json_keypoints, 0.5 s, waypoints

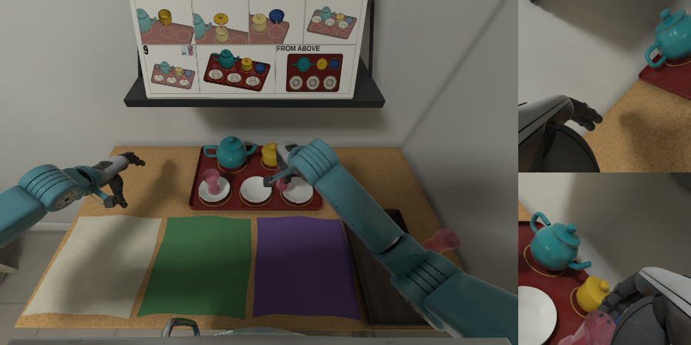R 520 -68 115, 12 1 -99, 98 15 12, 42, tips 15 16 124, 21 72 126, 4 73 125. L 493 357 93, 17 -1 -99, -98 9 -17, 96, tips 16 18 119, 21 -111 121, 4 -112 122. Base. Head 0 52. Camera 124 0 614, 61 0 -79, 0 -100 0
{"right": {"points": [505.2, -69.8, 234.6, 489.3, -72.6, 111.7, 550.0, -63.6, 119.2], "thumb": [14.7, 15.8, 124.1], "index": [20.8, 72.1, 125.5], "middle": [4.3, 73.1, 125.1]}, "left": {"points": [472.6, 359.0, 210.8, 436.2, 362.6, 82.6, 550.0, 352.3, 102.5], "thumb": [15.5, 18.2, 119.3], "index": [21.4, -111.4, 121.2], "middle": [3.8, -112.2, 122.4]}, "base": [0.0, 0.0, 0.000], "head": [0.001, 0.909]}

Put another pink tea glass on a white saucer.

{"right": {"points": [510.1, -1.4, 230.8, 501.8, -4.0, 108.8, 547.0, 7.5, 114.6], "thumb": [15.1, 26.9, 122.5], "index": [20.4, 64.8, 124.3], "middle": [4.5, 69.1, 124.1]}, "left": {"points": [472.5, 359.3, 211.0, 436.2, 362.8, 82.8, 550.0, 352.5, 102.8], "thumb": [15.6, 18.2, 119.3], "index": [21.3, -111.2, 121.3], "middle": [3.8, -112.2, 122.3]}, "base": [-0.1, 0.0, 0.000]}
